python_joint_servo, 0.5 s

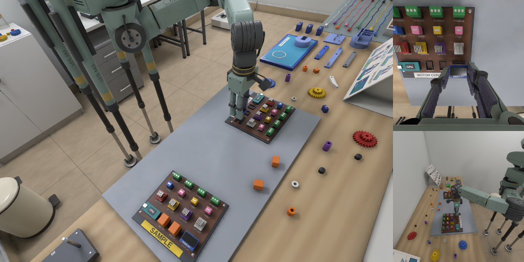R joints -60 103 89 111 77 86 -48, 686 32 73, 0 0 -100, -5 -100 0, 39. Torso joints 613. Base. Camera 931 -441 570, -47 47 -75, 78 61 -10
arm.servo_j([-1.055, 1.801, 1.553, 1.936, 1.346, 1.502, -0.830])
arm.gripper.move(0.039)
torso.move(0.613)
base.move(0.000, 0.000, 0.000)

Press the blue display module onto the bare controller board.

arm.servo_j([-1.051, 1.786, 1.578, 1.942, 1.371, 1.484, -0.837])
arm.gripper.move(0.029)
